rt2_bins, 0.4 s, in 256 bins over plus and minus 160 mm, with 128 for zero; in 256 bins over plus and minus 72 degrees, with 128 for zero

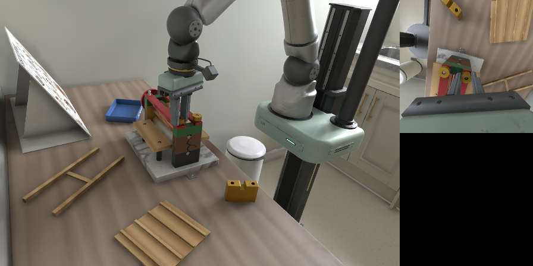R 541 72 169, 0 0 -100, 94 34 0, 23. Base. Camera 851 637 506, -48 -72 -50, -86 51 8

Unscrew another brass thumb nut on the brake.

0 128 128 128 128 128 214 255 128 128 128
